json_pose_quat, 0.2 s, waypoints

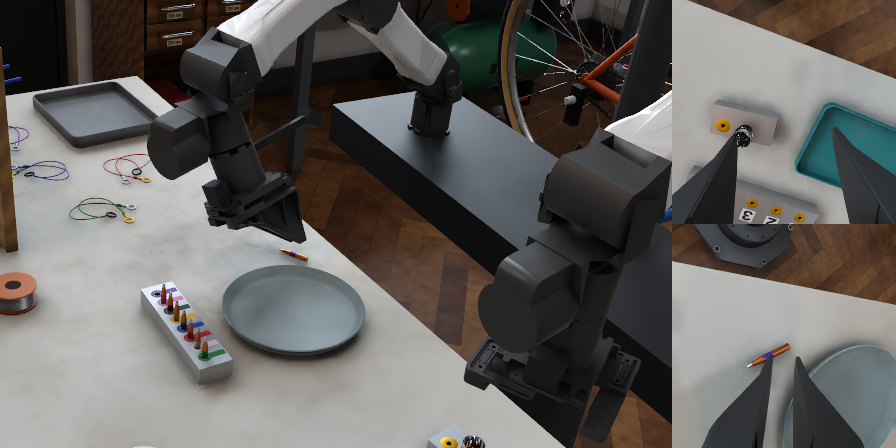R 418 -107 36, -26 36 -89, -11 91 40, 17. L 397 335 114, -5 -5 -100, -48 88 -2, 75. Camera 973 768 686, -49 -70 -52, -85 52 11
{"right": {"position": [0.418, -0.107, 0.036], "rotation": [0.118, 0.079, -0.970, -0.198], "gripper": 0.017}, "left": {"position": [0.397, 0.335, 0.114], "rotation": [0.028, 0.247, -0.969, 0.016], "gripper": 0.075}}

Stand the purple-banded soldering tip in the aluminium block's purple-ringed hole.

{"right": {"position": [0.420, -0.107, 0.037], "rotation": [0.158, -0.101, -0.963, -0.194]}, "left": {"rotation": [0.028, 0.246, -0.969, 0.016]}}
